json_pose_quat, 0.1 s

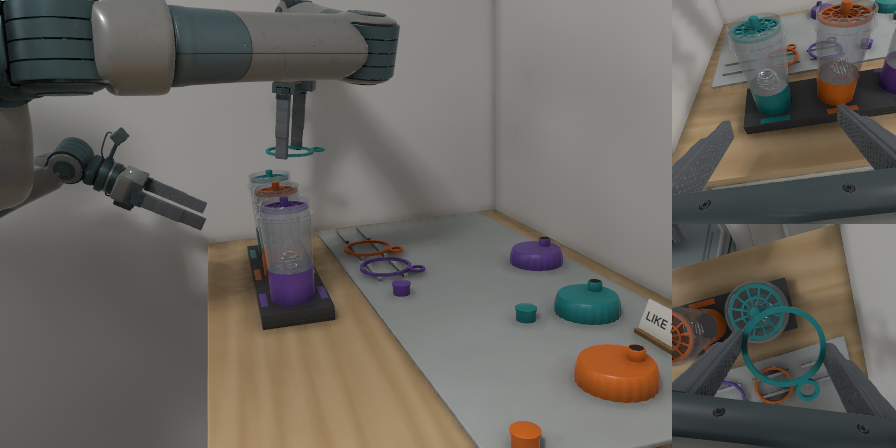R 670 -251 238, -1 15 -99, 99 12 1, 98. L 528 -104 132, 43 -75 -50, -87 -50 0, 128. Base. Camera -540 -792 427, 90 34 -26, 33 -94 -7
{"right": {"position": [0.670, -0.251, 0.238], "rotation": [0.051, -0.661, -0.747, -0.054], "gripper": 0.098}, "left": {"position": [0.528, -0.104, 0.132], "rotation": [0.251, 0.749, -0.435, 0.432], "gripper": 0.128}, "base": [0.000, 0.000, 0.000]}

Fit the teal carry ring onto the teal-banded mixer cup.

{"right": {"position": [0.627, -0.226, 0.231], "rotation": [0.071, -0.602, -0.794, -0.051], "gripper": 0.095}, "left": {"rotation": [0.250, 0.750, -0.435, 0.432]}, "base": [0.000, 0.000, -0.001]}
